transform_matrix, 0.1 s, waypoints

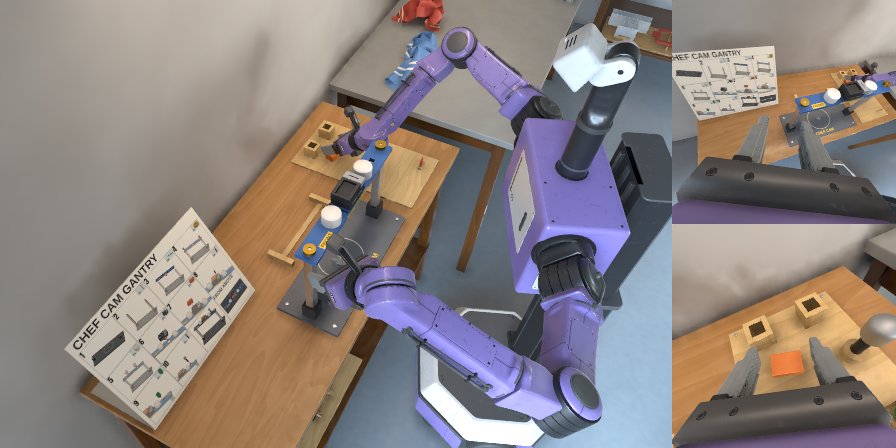R 595 -433 20, 59 -49 -64, -64 -77 0, 69. L 546 318 406, 52 -57 -64, -74 -67 0, 42. Camera 488 899 1269, 5 -63 -78, -100 -9 1
right matrix: 0.496 -0.638 0.589 0.595 -0.411 -0.770 -0.488 -0.433 0.765 0.000 -0.644 0.020; gripper: 0.069
left matrix: 0.431 -0.741 0.516 0.546 -0.477 -0.672 -0.567 0.318 0.766 -0.002 -0.643 0.406; gripper: 0.042

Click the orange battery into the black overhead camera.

right matrix: 0.494 -0.645 0.583 0.596 -0.414 -0.764 -0.494 -0.433 0.764 0.003 -0.645 -0.004
left matrix: 0.433 -0.743 0.511 0.546 -0.480 -0.670 -0.566 0.318 0.763 -0.001 -0.646 0.406
